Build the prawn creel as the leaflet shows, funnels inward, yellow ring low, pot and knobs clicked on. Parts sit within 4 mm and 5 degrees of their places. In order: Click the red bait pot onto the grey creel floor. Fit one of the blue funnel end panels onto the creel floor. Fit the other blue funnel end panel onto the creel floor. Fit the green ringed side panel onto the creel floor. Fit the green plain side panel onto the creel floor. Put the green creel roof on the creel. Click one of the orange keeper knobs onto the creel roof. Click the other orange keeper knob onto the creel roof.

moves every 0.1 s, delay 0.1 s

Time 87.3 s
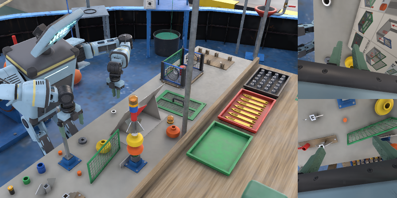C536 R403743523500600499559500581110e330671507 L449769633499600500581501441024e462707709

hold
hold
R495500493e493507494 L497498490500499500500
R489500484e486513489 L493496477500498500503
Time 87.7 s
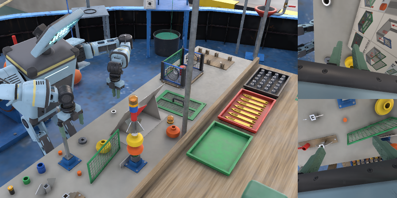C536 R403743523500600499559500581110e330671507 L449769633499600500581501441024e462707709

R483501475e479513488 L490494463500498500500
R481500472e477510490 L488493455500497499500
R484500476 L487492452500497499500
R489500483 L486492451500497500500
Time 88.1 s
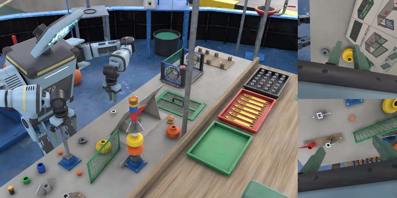C536 R395743513500600500559500581110e322676502 L444766617500600500583500444027e467705693

R494500491 L486493451500496500500
L486492450500496500504e498492447
L486491450499497500500e494491449
L487491450499497499500
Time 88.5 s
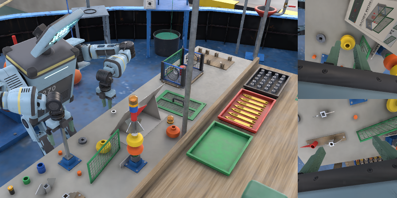C536 R393743509500600500559500581110e318677501 L438762595499600500586501449031e467702669

L487492452500496499500
L488493455500497500500
L490495465499498500500
L493496476499498500503
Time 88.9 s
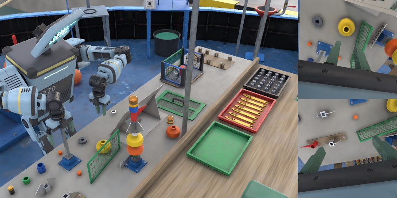C536 R393743509500600499559500581110e318677501 L432759575500600501588501452031e462700648

R500500501 L497498488
L499499496
hold
hold
hold
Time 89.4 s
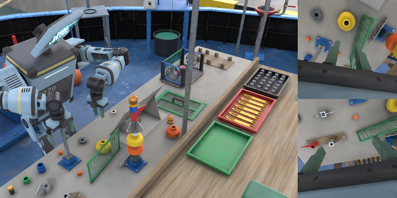C536 R393743509500600499559500581110e318677501 L430758571500600500589500454034e459700642

hold
hold
hold
L500501500
L499501500
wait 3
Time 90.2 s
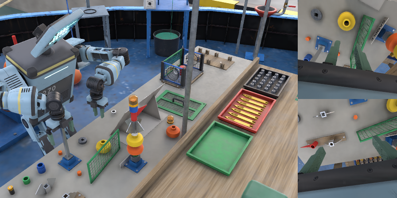C536 R393743509500600499559500581110e318677501 L430758571500600500589500454034e459701642

L502506492
L505513484e494504487
L507520475
L508524468
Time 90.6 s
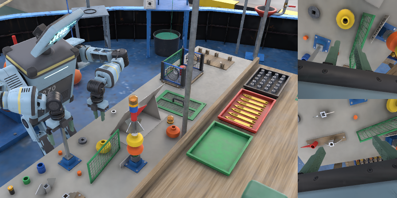C536 R393743510500600499559500581110e318677501 L431761567500600500589500454034e458702639

L508529465
L509529464
L509528465
L508526468
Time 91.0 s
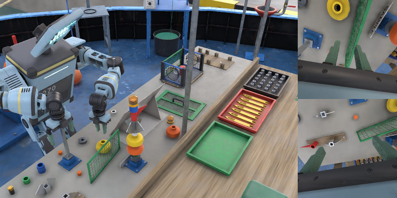C536 R393743509500600499559500581110e318677501 L435774551499600500589501454034e451709628

L507520474
L505514482
L503506491
L500502497
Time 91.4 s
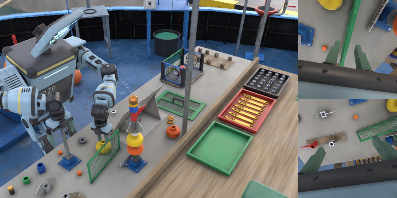C536 R393743509500600499559500581110e318677501 L437782542499600500589501454034e443716618

hold
L500500500
L500501500
L500503500
L500507500
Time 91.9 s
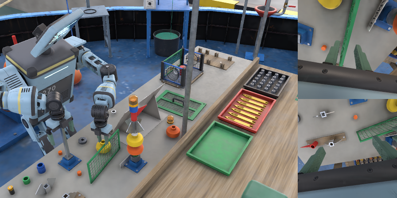C536 R393743509500600499559500581110e318677501 L437782541500600500589500454034e442716617

L500514500
L500519500e498508499
L500520500e498508499
L500516500e498507499
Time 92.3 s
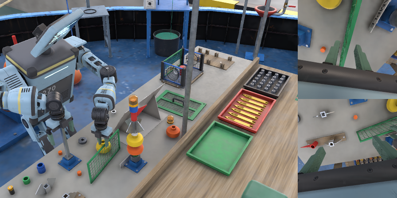C536 R393744509500600499559500581110e318677501 L437788541500600500589500454034e441719617

L500509500
hold
hold
L500500500500500500466
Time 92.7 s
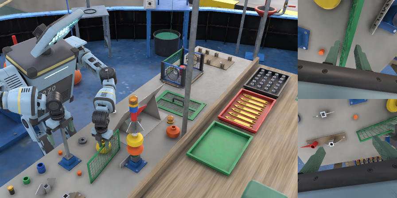C536 R393743509500600499559500581110e318677501 L437792541500600500589500454034e441721617

hold
hold
hold
hold
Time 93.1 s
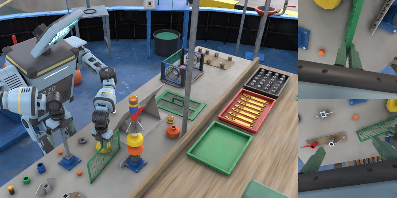C536 R393743509500600499559500581110e318677501 L437792541500600500589500454007e441721617

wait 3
R500500500500503500500 L500489500
R500500500500507500500 L500476500
R500500500500512500500 L500462500
R500500500500515500500 L499455501
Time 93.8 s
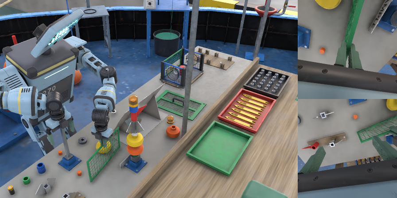C536 R393743509500600500563500578110e318677502 L437787541500600500589500454007e442719617

R500499500500516500500 L496450504e506471506
R500500500500517500500 L491451508e507470509
R500500500500517500500 L482457515e510474514
R500501500500517500500 L473465522e511477515
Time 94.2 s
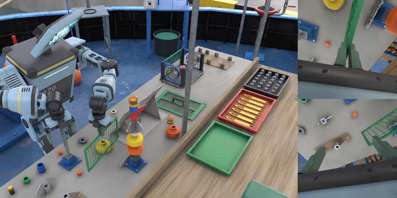C536 R393743509500600499580500561110e318675502 L435767543500600499589500454007e444707620

R500500500500516500500 L467476528e512482518
R499499500500515500500 L463486533e512488518
R500500500500512500500 L462495536e512492518
R500500500500508501500 L465500538e511496516
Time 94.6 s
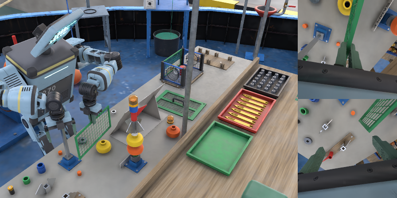C536 R393743509500600499592500540110e318674503 L422755554500600499589499454007e449699627

R500500500500504500500 L477502543e515496523
L491502548e518497531
L509502547500500501500e521500539
L525501542e521501545
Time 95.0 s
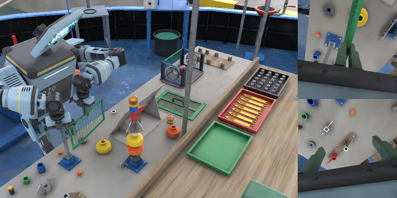C536 R393744509500600500595500532110e318674503 L412756573500600499589499454007e456697636

L537503537e519504547
L541501532e515504546
L541501529e512504545
L538501527e508504540
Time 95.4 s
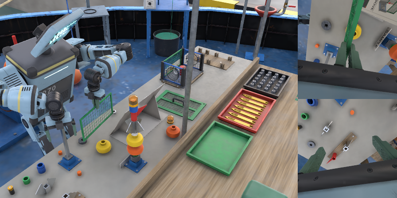C536 R393743509501600499595500532110e318674503 L426756589499600499589500454007e464698656

L530500521e505503531
L521500515e502502521
L511500507
hold
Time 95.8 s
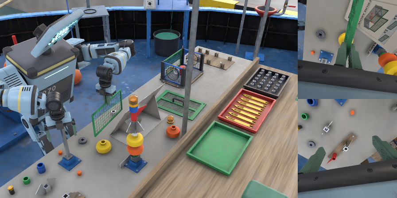C536 R393744510500600500595500532110e318674503 L440757598499600499589500454007e467700670

hold
hold
hold
hold
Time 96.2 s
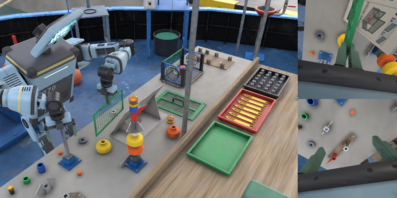C536 R393744509500600499595500532110e318674503 L441757599500600499589500454007e467700671

hold
B500502500
B499505500
B499508500
B499511500
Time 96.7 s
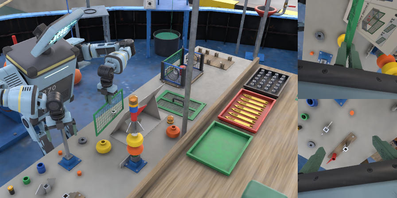C536 R393744510500600500595500532110e319674504 L441757599500600499589500454007e468700672

B499514500
B498516500
B498519500
B497521500
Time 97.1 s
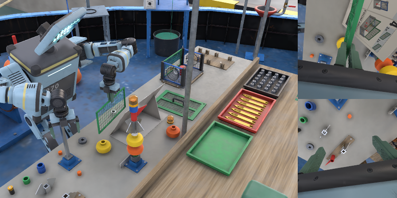C536 R397744516500600500595500532110e322674509 L444757605500600499589500454007e471700677

B497523500
B497526500
B497528500
B497530500
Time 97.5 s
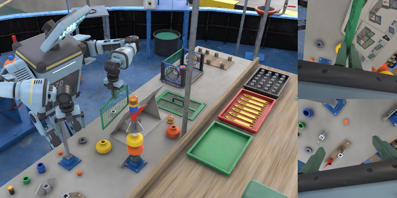C536 R402744525500600500595500532110e327674517 L450756614500600499589500454007e476700686

B497531500
B496533500
B496534500
B496536500
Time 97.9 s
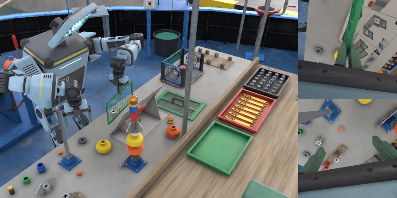C536 R408744535500600500595500532110e333674529 L456757625500600499589500454007e482700697

B496537500
B496538500
B496539500
B495540500
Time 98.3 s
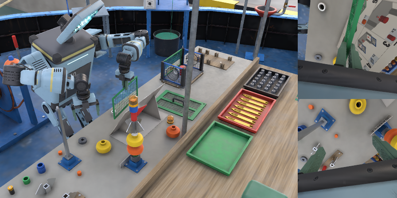C536 R417744551500600499595500532110e342674543 L465757640500600499589500454007e491700711

B495540500
B495540500
B496540500
L500500500 B496540500
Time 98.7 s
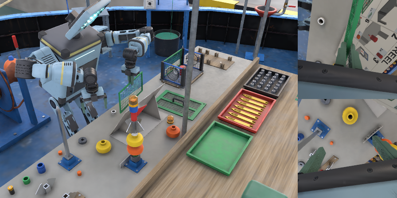C536 R426743566500600499595500532110e350674558 L474757656500600499589500454007e499700726

B495540500
B495539500
B496538500
B496537501
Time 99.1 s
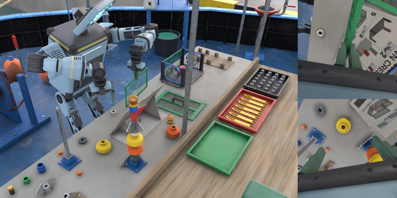C536 R435743581500600499595500532110e359674573 L482757671500600499589500454007e508700741

B496537500
B496535500
B496534500
B496532500
